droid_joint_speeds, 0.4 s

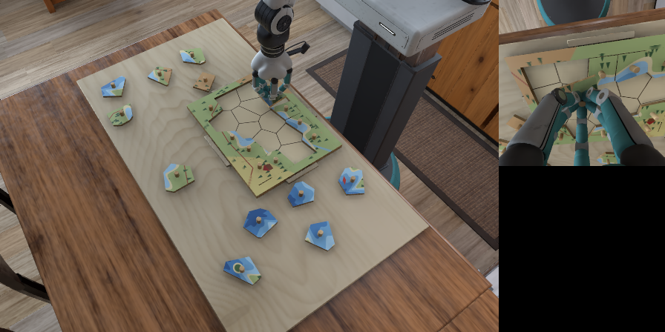R joints -2 27 133 1 20 -28, 430 12 81, 1 0 -100, 88 48 1, 8, tips 0 -11 146, 11 -4 146, 7 10 147, -7 10 146, -11 -3 147. Torso joints 844. Base. Camera 893 624 907, -28 -45 -85, -83 55 -1

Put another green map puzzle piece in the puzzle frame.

[0.08, 0.09, 0.13, -0.04, -0.21, 0.39, 1.00, 0.000, 0.000, 0.000, 0.000, 0.000, 0.000, 0.000, 0.000, 0.000, 0.000, 0.000, 0.000, 0.000, 0.000, 0.000, 0.000, 0.000, 0.000, 0.000]
